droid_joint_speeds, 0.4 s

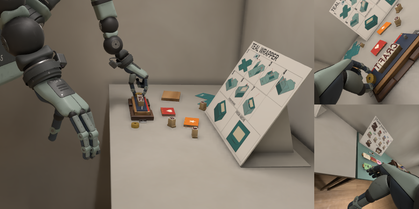R joints 149 65 40 115 69 10 -28, 483 -380 175, 0 0 -100, 94 -34 0, 81, tips 13 -10 103, 18 89 104, 3 90 105, -11 90 102. L joints 146 28 -23 129 -5 25 -22, 421 379 45, -1 0 -100, -96 -27 1, 7, tips 7 -26 104, 21 -54 106, 5 -37 59, -8 -35 52. Torso joints 673. Base. Camera 738 -972 461, -17 93 -31, 98 19 4

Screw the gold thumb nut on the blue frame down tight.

[0.00, 0.00, 0.00, 0.00, 0.00, 0.00, 0.00, 0.00, 0.000, 0.000, 0.000, 0.000, 0.000, 0.000, 0.000, 0.000, 0.000, 0.000, 0.000, 0.000, 0.00, 0.00, 0.00, 0.00, 0.00, 0.00, 0.00, 0.96, -0.021, 0.033, 0.006, 0.023, -0.033, 0.009, 0.000, 0.000, 0.000, 0.000, 0.000, 0.000, 0.000, 0.000, 0.000, 0.000]
